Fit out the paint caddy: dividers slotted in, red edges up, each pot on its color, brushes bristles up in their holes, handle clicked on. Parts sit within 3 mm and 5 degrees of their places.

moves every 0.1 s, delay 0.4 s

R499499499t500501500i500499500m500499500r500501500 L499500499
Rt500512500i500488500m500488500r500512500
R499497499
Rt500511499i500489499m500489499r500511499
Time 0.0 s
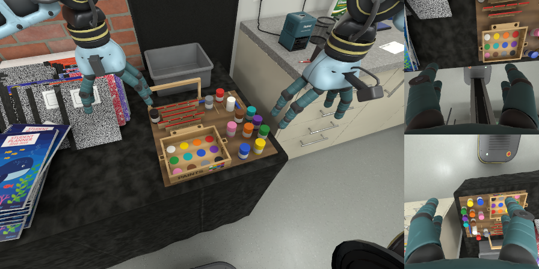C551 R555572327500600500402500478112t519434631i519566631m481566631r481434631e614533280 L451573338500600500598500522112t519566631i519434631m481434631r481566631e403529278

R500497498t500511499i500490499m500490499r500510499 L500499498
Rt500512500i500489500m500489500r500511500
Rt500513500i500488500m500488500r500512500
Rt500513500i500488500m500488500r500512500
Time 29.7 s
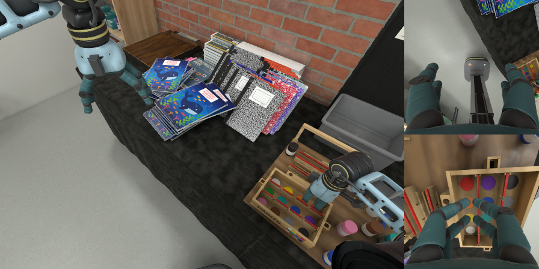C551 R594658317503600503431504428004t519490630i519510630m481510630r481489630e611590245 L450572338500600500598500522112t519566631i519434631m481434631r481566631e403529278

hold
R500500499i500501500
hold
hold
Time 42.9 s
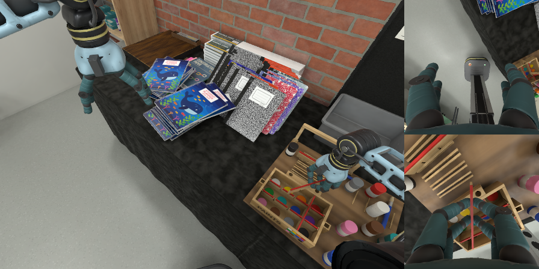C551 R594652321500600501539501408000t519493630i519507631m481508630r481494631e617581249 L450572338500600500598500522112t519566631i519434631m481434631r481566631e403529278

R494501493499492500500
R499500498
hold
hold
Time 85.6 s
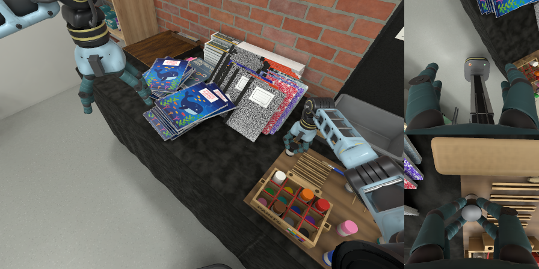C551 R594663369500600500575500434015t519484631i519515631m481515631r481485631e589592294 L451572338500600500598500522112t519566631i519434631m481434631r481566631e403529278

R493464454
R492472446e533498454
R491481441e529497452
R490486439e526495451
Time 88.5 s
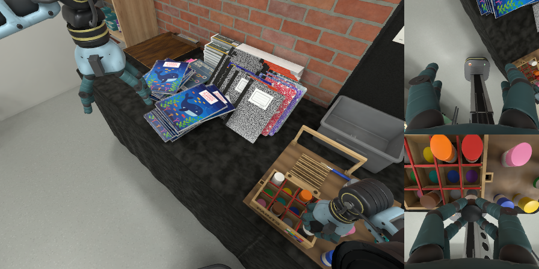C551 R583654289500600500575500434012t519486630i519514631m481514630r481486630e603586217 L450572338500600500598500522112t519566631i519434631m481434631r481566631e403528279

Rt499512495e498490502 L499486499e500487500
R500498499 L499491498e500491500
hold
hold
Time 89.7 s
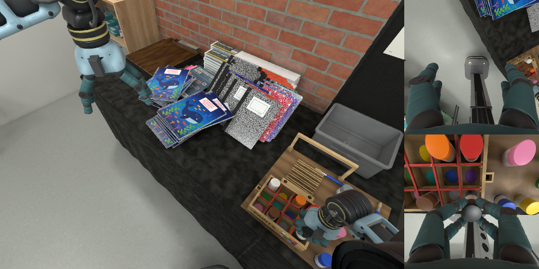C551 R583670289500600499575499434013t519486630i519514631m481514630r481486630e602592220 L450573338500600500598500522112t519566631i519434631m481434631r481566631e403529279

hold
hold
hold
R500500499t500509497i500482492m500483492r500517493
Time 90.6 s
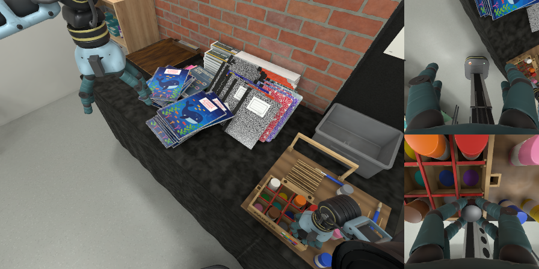C551 R583676289500600498575498434014t519485630i519515631m481515631r481484631e601593222 L450573338500600500598500522112t519566631i519434631m481434631r481566631e403529279

Rt499492501m500507500r500493500
Rt499496501i500504500m500504500r500496500
R500497499
R500487499t500501500
R502477496
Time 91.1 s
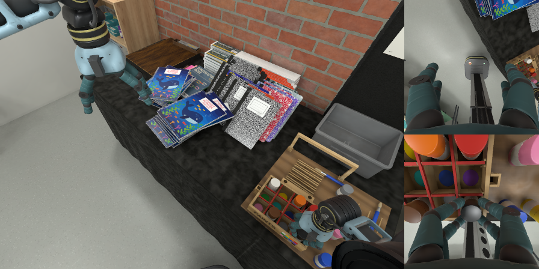C551 R583677289500600498575498434027t519478630i519521631m481521631r481479631e601593222 L450573338500600500598500522112t519566631i519434631m481434631r481566631e403529279

R512477485
R523485471
R531493462501500500500e489476462
R535497459e473485457
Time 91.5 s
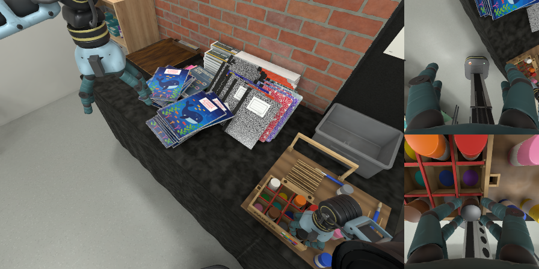C551 R583674289500600498575498434032t518476631i519524631m481523631r481476631e602592221 L450573338500600500598500522112t519566631i519434631m481434631r481566631e403529279

R536499458e461494457
R535500457501500499500e456499463
R533506459e458503472
R529510463e463507481
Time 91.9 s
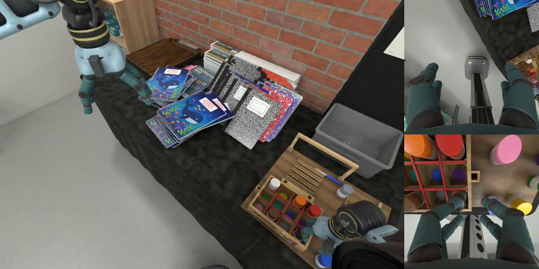C551 R591669280500600499575500434032t518476631i519524631m481523631r481476631e599584208 L450572338500600500598500522112t519566631i519434631m481434631r481566631e403529279

R519510475e476506490
hold
hold
hold
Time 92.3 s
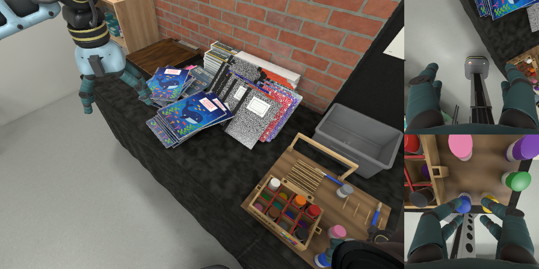C551 R604670266500600500575500434032t518476631i519524631m481523631r481476631e584584198 L450573338500600500598500522112t519566631i519434631m481434631r481566631e403529279

hold
hold
hold
R501511498t500511500i500489500m500489500r500511500e493510503
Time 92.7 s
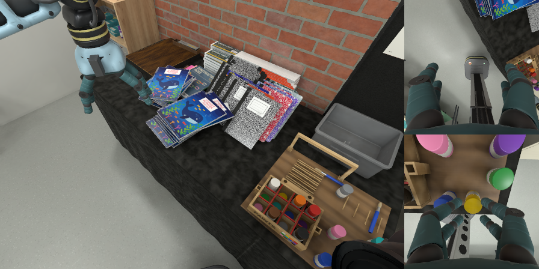C551 R608672261500600500575500434032t518476631i519524631m481523631r481476631e581585197 L450573338500600500598500522112t519566631i519434631m481434631r481566631e403529279

R502521498t500504499i500494499m500494499r500506499e488518507
R501520498t500503500i500496500m500497500r500503500e488517507
R500511499t500501500r500505500
R500504499t500499500r500504500
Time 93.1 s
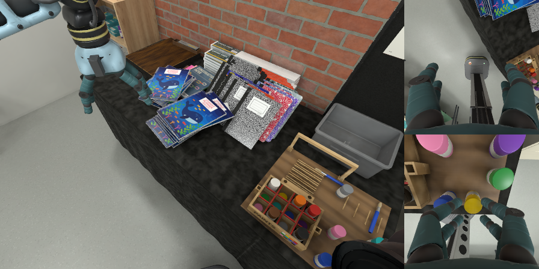C551 R608673261500600500575500434027t518479631i519522631m481521631r481478631e581586197 L450573338500600500598500522112t519566631i519434631m481434631r481566631e403529279

R500498499r500505500
R500486498t500505498i500491497m500492497r500507497e490502497
R499471500t500512496i500482493m500483494r500515493e481505495
R495458509t500516494i500475489m500476490r500522489e481507498
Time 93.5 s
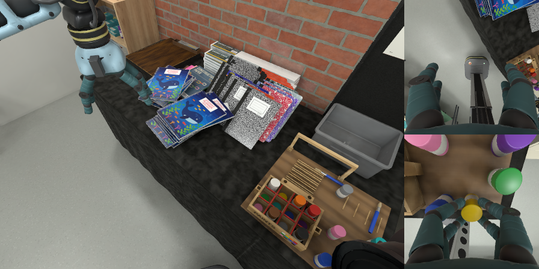C551 R608678261500600500575500434020t518482631i519518631m481518631r481484631e578590199 L450573338500600500598500522112t519566631i519434631m481434631r481566631e403529279

R491452520i500477489m500479490r500522489e493507503
R485459535e507513513
R480472548m500480491e517521525
R476484556e526524535
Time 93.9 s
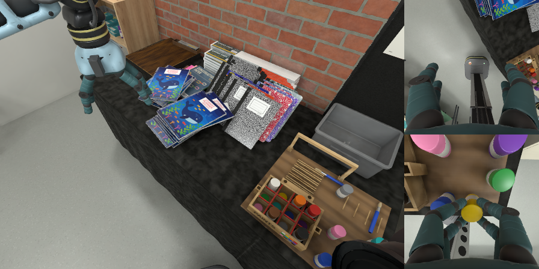C551 R608670262500600500575500434014t519485630i519516630m481515630r481486630e573591198 L450572338500600500598500522112t519566631i519434631m481434631r481566631e403529279

R475491559
R474495560e531521547
R474497560e538513551
R474498559e544504556
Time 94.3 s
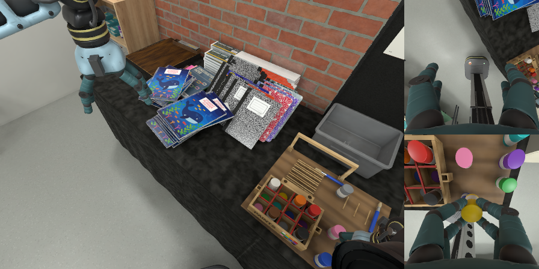C551 R601659277501600500575499434014t519485630i519515630m481514630r481486630e578597205 L450572338500600500598500522112t519566631i519434631m481434631r481566631e403529279

R475499559e543499560
R474499559e535498564
R475501558e522499565
R478512550e506504555
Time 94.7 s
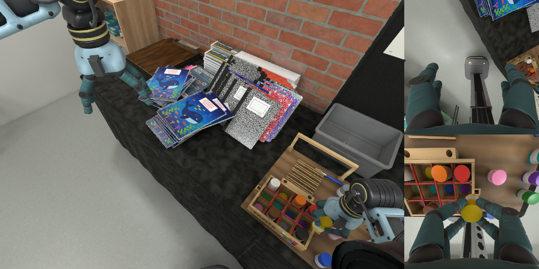C551 R592658299501600499575499434014t519485630i519515630m481514630r481486630e591603223 L450573338500600500598500522112t519566631i519434631m481434631r481566631e403529279

R482522539
R489520523
R494511510
hold
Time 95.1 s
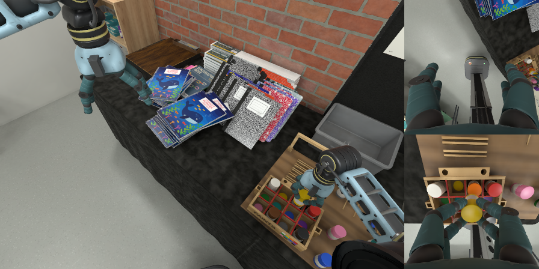C551 R583659319501600499575498434014t519485630i519515630m481514630r481486630e599603245 L450573338500600500598500522112t519566631i519434631m481434631r481566631e403529278

Rt500510496i500482492m500484493r500518492
Rt500508497i500485494m500487495r500515494
R499501499
R498513499502500500500
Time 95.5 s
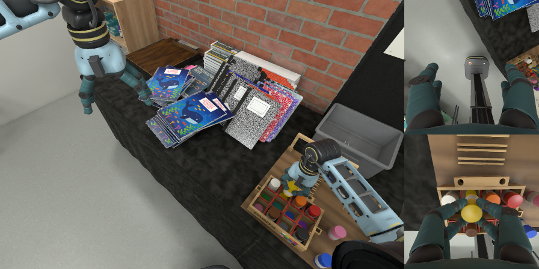C551 R581665326501600500575499434014t519485630i519515630m481514630r481486630e598605251 L450573338500600500598500522112t519566631i519434631m481434631r481566631e403529278

R498526498
R499529498502500500500t499509497i500484493m500486494r500516493
R499525498t499511496i500481492m500483493r500518491
R499517499t499512495i500479490m500481491r500521490
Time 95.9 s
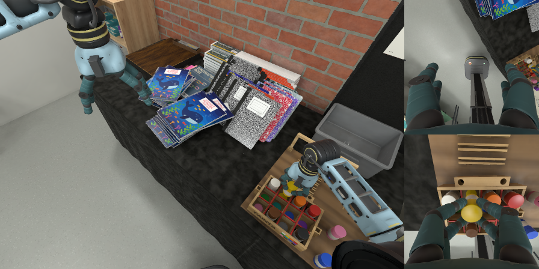C551 R580666326500600501575500434014t519485630i519515631m481515630r481486630e597605251 L450573338500600500598500522112t519566631i519434631m481434631r481566631e403529278

R499510499t500513494i500478489m500480490r500521489
R499504499t500513495
Rt500508498i501485494m501487495r501514494
hold
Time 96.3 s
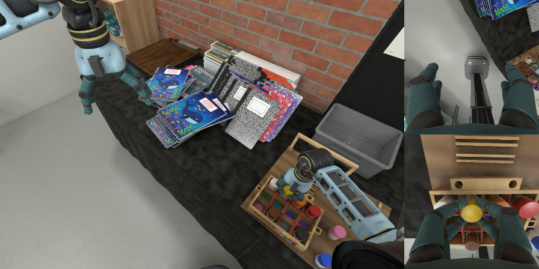C551 R580676326500600502575501434014t519485630i519515630m481514630r481486630e596606251 L450573338500600500598500522112t519566631i519434631m481434631r481566631e403529278

R500500499t499508497
Rt499510496i501482492m501485493r501517492
Rt500508497i500486494m500487495r500514494
Rt500503499i500495498m500496498r500505498
Rt500499500i500501500m500501500r500499500
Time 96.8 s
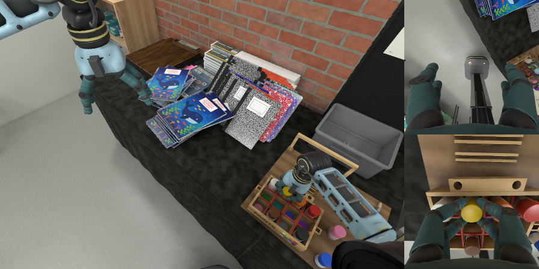C551 R580677326500600502575501434016t519485630i519516631m481515630r481486630e595607251 L450573338500600500598500522112t519566631i519434631m481434631r481566631e403529278

Rt500497500i500503500m500503500r500497500
Rt500495500i500505500m500505500r500495500
Rt500493500i500506500m500507500r500492500
Rt500493501i500505500m500506501r500492501
Rt500497501r500495501
R499497499r500498501
R500485499e501500498
R503474499
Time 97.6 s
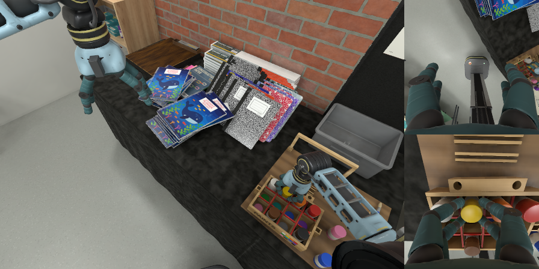C551 R580677326500600502575501434027t519478630i519522631m481521630r481479630e595607251 L450573338500600500598500522112t519566631i519434631m481434631r481566631e403529278

R518472499
R536479500
R550489501e515488500
R556495502499500500500e513488502
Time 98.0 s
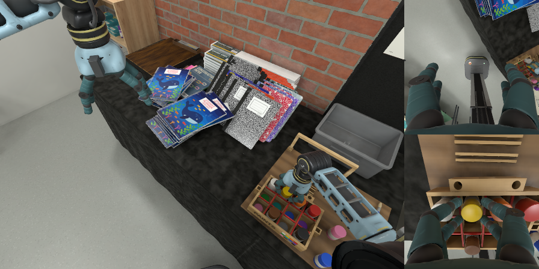C551 R580674326500600502575501434031t519477631i519524631m481523631r481476631e596606250 L450573338500600500598500522112t519566631i519434631m481434631r481566631e403529278

R558498502e512489505
R557499502e511489507
R557499502e511489510 L499500499
R558499502e510489513
